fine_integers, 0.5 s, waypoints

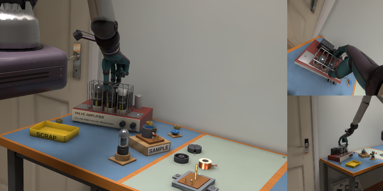R 579 207 143, 1 0 -100, 92 39 0, 59, tips 15 9 124, 24 83 125, 6 84 125, -10 40 66, -22 39 59. Camera -397 -735 473, 75 61 -26, 64 -76 7
57874,20736,14309,17357,26119,19,5904,1513,949,12447,2358,8340,12534,630,8365,12504,-1010,4017,6551,-2171,3882,5913

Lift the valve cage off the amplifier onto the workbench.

57814,20773,14412,17297,26160,-43,4997,1514,943,12446,2356,7350,12536,627,7374,12509,-1016,4022,6560,-2130,3884,5959
